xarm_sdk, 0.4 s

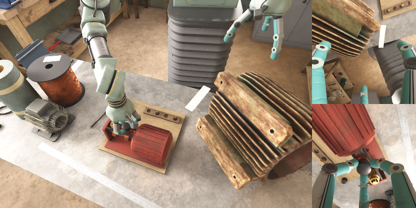R 625 -254 162, 0 0 -100, 30 -95 0, 29, tips 0 -22 147, 19 11 146, -20 11 147. L 417 147 418, 0 0 -100, 0 -100 0, 142, tips 0 82 147, 71 -41 147, -71 -41 147. Camera 964 -51 768, -59 -14 -79, -16 99 -5
right.set_servo_cartesian([625.1, -254.1, 161.7, 179.8, 0.1, 17.4])
right.set_gripper_position(174)
right.move_thumb(0.0, -22.3, 146.7)
right.move_index(19.2, 11.0, 146.5)
right.move_middle(-20.2, 11.4, 146.7)
left.set_servo_cartesian([416.9, 147.3, 417.9, -179.9, 0.1, 0.0])
left.set_gripper_position(850)
left.move_thumb(0.0, 82.0, 146.6)
left.move_index(71.1, -41.0, 146.5)
left.move_middle(-71.1, -41.0, 146.5)

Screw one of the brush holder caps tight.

right.set_servo_cartesian([625.4, -254.3, 160.9, 179.9, 0.1, 10.4])
right.set_gripper_position(67)
right.move_thumb(0.0, -12.1, 142.9)
right.move_index(7.6, 3.9, 141.1)
right.move_middle(-8.1, 4.6, 141.0)
left.set_servo_cartesian([417.1, 147.4, 417.8, -179.8, 0.1, 0.0])
